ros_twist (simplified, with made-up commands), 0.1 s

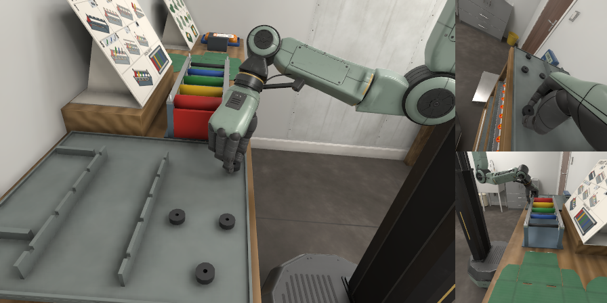R 443 2 897, 0 0 -100, 51 86 0, 10, tips 19 35 148, 21 76 150, 8 52 84, -13 49 74. Base. Camera 485 516 1268, -4 -83 -55, -100 0 8

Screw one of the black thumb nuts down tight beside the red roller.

twist: {linear: {x: 0.072, y: -0.053, z: 0.161}, angular: {x: 0.00, y: 0.00, z: -0.44}}
gripper: {position: 0.000}
thumb: {thumb_x: 0.000, thumb_y: 0.000, thumb_z: 0.000}
index: {index_x: 0.000, index_y: 0.000, index_z: 0.000}
middle: {middle_x: 0.000, middle_y: 0.003, middle_z: -0.013}
ring: {ring_x: 0.000, ring_y: 0.010, ring_z: -0.011}
cmd_vel: {linear: {x: 0.000, y: 0.000}, angular: {z: 0.00}}
